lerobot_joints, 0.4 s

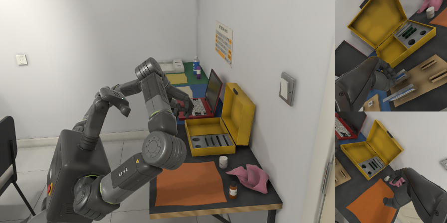R joints 160 27 -75 92 -83 108 -113, 497 -83 248, 0 0 -100, 100 0 0, 52, tips 15 13 124, 24 80 126, 6 80 125, -10 40 66, -21 39 60. L joints 140 58 -83 107 92 -80 31, 578 223 77, 0 0 -100, -93 36 0, 3, tips 15 -36 124, 24 -55 125, 6 -54 125, -10 -40 64, -21 -39 58. Torso joints 39. Base. Camera 140 -999 713, 30 86 -41, 94 -35 -5
{"right_j1.pos": 160.1, "right_j2.pos": 27.0, "right_j3.pos": -74.6, "right_j4.pos": 91.7, "right_j5.pos": -82.5, "right_j6.pos": 108.4, "right_j7.pos": -113.1, "right_grip.pos": 54, "right_thumb_x.pos": 15.2, "right_thumb_y.pos": 13.2, "right_thumb_z.pos": 124.4, "right_index_x.pos": 23.9, "right_index_y.pos": 80.3, "right_index_z.pos": 125.6, "right_middle_x.pos": 6.0, "right_middle_y.pos": 80.2, "right_middle_z.pos": 125.3, "right_ring_x.pos": -9.7, "right_ring_y.pos": 39.8, "right_ring_z.pos": 66.5, "right_little_x.pos": -20.8, "right_little_y.pos": 39.0, "right_little_z.pos": 60.0, "left_j1.pos": 140.3, "left_j2.pos": 57.8, "left_j3.pos": -83.5, "left_j4.pos": 107.3, "left_j5.pos": 92.0, "left_j6.pos": -79.9, "left_j7.pos": 31.2, "left_grip.pos": 3, "left_thumb_x.pos": 15.2, "left_thumb_y.pos": -36.4, "left_thumb_z.pos": 124.1, "left_index_x.pos": 23.6, "left_index_y.pos": -54.6, "left_index_z.pos": 125.3, "left_middle_x.pos": 6.2, "left_middle_y.pos": -54.0, "left_middle_z.pos": 125.1, "left_ring_x.pos": -9.7, "left_ring_y.pos": -40.4, "left_ring_z.pos": 64.4, "left_little_x.pos": -21.2, "left_little_y.pos": -39.0, "left_little_z.pos": 58.3, "t1.pos": 38.9, "forward.pos": 0.0, "left.pos": 0.0, "turn_left.pos": 0.0}

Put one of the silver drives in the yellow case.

{"right_j1.pos": 160.1, "right_j2.pos": 27.0, "right_j3.pos": -74.6, "right_j4.pos": 91.8, "right_j5.pos": -82.5, "right_j6.pos": 108.4, "right_j7.pos": -113.1, "right_grip.pos": 54, "right_thumb_x.pos": 15.3, "right_thumb_y.pos": 12.9, "right_thumb_z.pos": 124.5, "right_index_x.pos": 23.9, "right_index_y.pos": 80.2, "right_index_z.pos": 125.6, "right_middle_x.pos": 6.0, "right_middle_y.pos": 80.4, "right_middle_z.pos": 125.4, "right_ring_x.pos": -9.7, "right_ring_y.pos": 39.7, "right_ring_z.pos": 66.4, "right_little_x.pos": -20.6, "right_little_y.pos": 39.0, "right_little_z.pos": 60.1, "left_j1.pos": 141.5, "left_j2.pos": 56.7, "left_j3.pos": -82.5, "left_j4.pos": 105.4, "left_j5.pos": 93.2, "left_j6.pos": -81.7, "left_j7.pos": 30.6, "left_grip.pos": 0, "left_thumb_x.pos": 16.4, "left_thumb_y.pos": -51.2, "left_thumb_z.pos": 119.9, "left_index_x.pos": 22.7, "left_index_y.pos": -49.1, "left_index_z.pos": 123.2, "left_middle_x.pos": 5.7, "left_middle_y.pos": -46.7, "left_middle_z.pos": 121.7, "left_ring_x.pos": -9.7, "left_ring_y.pos": -40.4, "left_ring_z.pos": 60.5, "left_little_x.pos": -20.1, "left_little_y.pos": -40.0, "left_little_z.pos": 54.8, "t1.pos": 39.0, "forward.pos": -0.1, "left.pos": -0.1, "turn_left.pos": 0.0}
